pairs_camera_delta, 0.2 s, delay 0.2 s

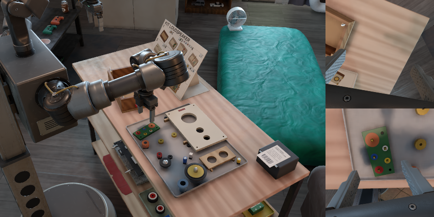R -74 29 1507, -1 77 64, 66 48 -58, 71. L -351 -440 1761, -1 77 64, -58 -52 62, 110. Base. Camera 1892, 1 -77 -64

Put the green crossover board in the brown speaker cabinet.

R: position x=-1 y=+51 z=+42 | L: position x=+0 y=+0 z=+0 | base forward=+0 left=+0 turn_left=+0.0
